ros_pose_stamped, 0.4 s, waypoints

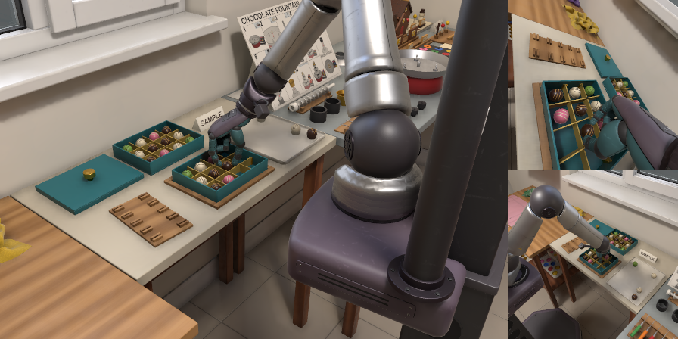R 475 -183 795, -5 -3 -100, 83 55 -5, 12, tips 15 28 124, 15 65 125, 6 45 67, -10 41 59, -21 41 54. Camera -114 718 1430, 42 -74 -52, -86 -50 2
pose: {position: {x: 0.4748, y: -0.1827, z: 0.7945}, orientation: {x: -0.474, y: -0.880, z: 0.023, w: 0.014}}
gripper: {position: 0.0115}
thumb: {thumb_x: 0.0149, thumb_y: 0.0285, thumb_z: 0.1240}
index: {index_x: 0.0154, index_y: 0.0655, index_z: 0.1252}
middle: {middle_x: 0.0061, middle_y: 0.0445, middle_z: 0.0668}
ring: {ring_x: -0.0102, ring_y: 0.0413, ring_z: 0.0594}
little: {little_x: -0.0214, little_y: 0.0408, little_z: 0.0537}

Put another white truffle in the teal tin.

pose: {position: {x: 0.4672, y: -0.2199, z: 0.8289}, orientation: {x: -0.497, y: -0.867, z: 0.016, w: 0.021}}
gripper: {position: 0.0131}
thumb: {thumb_x: 0.0149, thumb_y: 0.0275, thumb_z: 0.1240}
index: {index_x: 0.0154, index_y: 0.0665, index_z: 0.1252}
middle: {middle_x: 0.0061, middle_y: 0.0455, middle_z: 0.0699}
ring: {ring_x: -0.0102, ring_y: 0.0413, ring_z: 0.0625}
little: {little_x: -0.0215, little_y: 0.0408, little_z: 0.0558}
